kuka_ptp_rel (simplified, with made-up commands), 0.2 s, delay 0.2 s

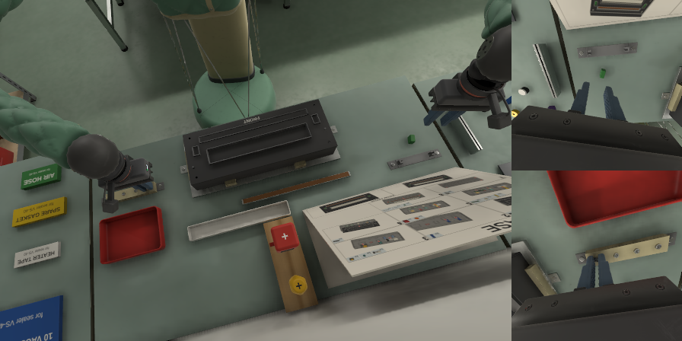R joints 88 38 -95 102 -94 84 -129, 775 -115 29, 0 0 -100, 23 -97 0, 8. L joints 118 82 -121 104 92 -86 16, 660 636 104, 0 0 -100, -8 -100 0, 28. Torso joints 569. Camera 975 241 665, -34 -7 -94, 1 100 -8

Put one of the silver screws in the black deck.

R: PTP_REL {A1 0.60, A2 0.07, A3 0.39, A4 0.17, A5 0.60, A6 0.65, A7 0.02}
R: GRIP(0.5)
